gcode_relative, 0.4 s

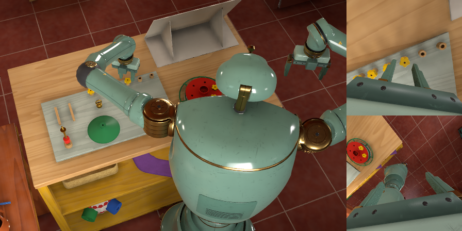R 340 -233 1170, 0 -1 -100, 0 -100 1, 110. L 488 445 843, 1 1 -100, -14 -99 -1, 43. Camera -683 128 2393, 54 5 -84, 12 -99 2

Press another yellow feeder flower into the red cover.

T2 G91 G1 X-0.2 Y-2.1 Z-16.7
